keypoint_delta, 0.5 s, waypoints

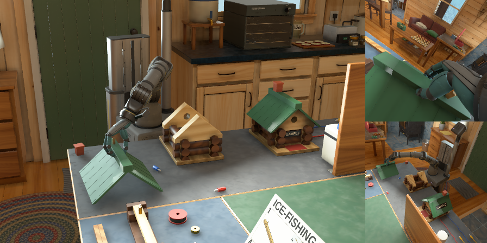R -217 630 1357, 11 95 -29, -93 0 -36, 26, tips 12 19 104, 18 58 105, 4 59 105. Base. Camera 1573, 0 35 94, 100 0 0

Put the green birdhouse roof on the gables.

R527406543510501542563501521t504524493i499485495m500492497 B500500500
